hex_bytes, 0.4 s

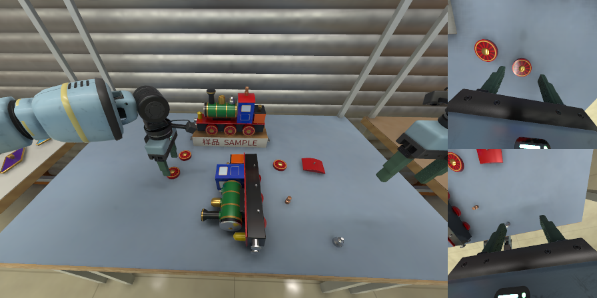R 375 268 203, -1 100 0, 100 1 -4, 70. L -175 391 348, -1 100 -1, -7 -1 -100, 70. Base. Camera 448, 0 69 73, 100 0 0

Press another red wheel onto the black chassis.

8008008008008008005C4800800800800800800B1A800800800
